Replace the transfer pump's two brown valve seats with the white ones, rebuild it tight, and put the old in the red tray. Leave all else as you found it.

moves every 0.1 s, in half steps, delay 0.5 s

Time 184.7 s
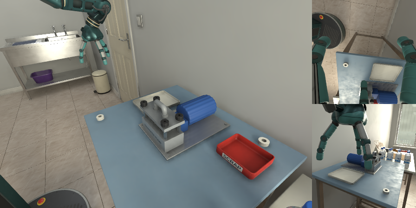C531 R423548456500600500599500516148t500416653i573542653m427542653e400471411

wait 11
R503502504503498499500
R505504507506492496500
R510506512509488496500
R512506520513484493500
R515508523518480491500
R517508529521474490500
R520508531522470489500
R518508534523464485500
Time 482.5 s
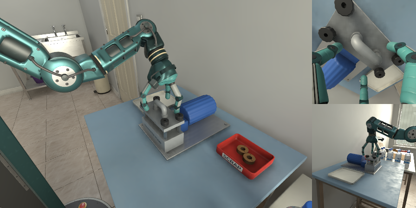C531 R504570373500600500431500572106t500440653i554531652m446531653e437527350

hold
hold
hold
R518500491
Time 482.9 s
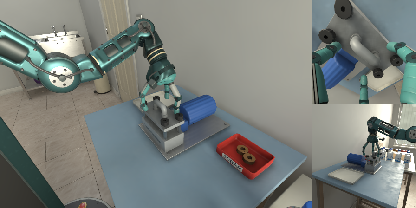C531 R503570372500600500431500572107t500438653i554531652m446531653e437527350

R534500482
R529500470
R514500460
R491500460t500497499
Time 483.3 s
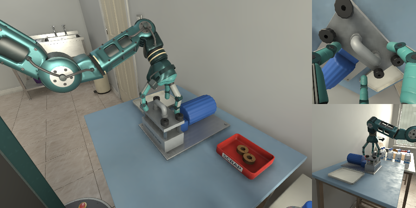C531 R503570372500600500431500572107t500438653i554531652m446531653e438527350

R472502463t500496499
R460500482
R461498502t500504500
R474500511t500506501
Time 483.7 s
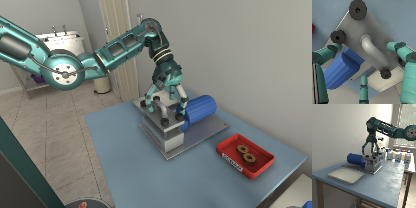C531 R508570370500600500431500572106t500440653i554531652m446531653e441526349

Rt500508501
Rt500509501
R498500508t500510501
R497500510t500511501
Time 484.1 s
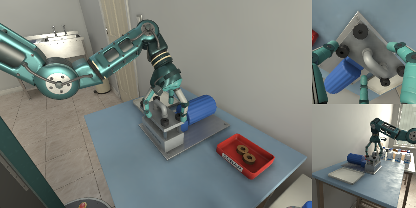C531 R505570363500600500431500572111t500432652i554531652m446531653e437530345

R495500513t500511501
R495500518t500510501
R496502521
R499500520t500505500
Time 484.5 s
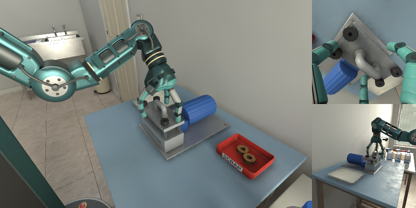C531 R502570363500600500432500573111t500432652i554531652m446531653e435531345

R501500516t500501500
R503500515t500499500
R503500513t500495500
R501500512t500494500
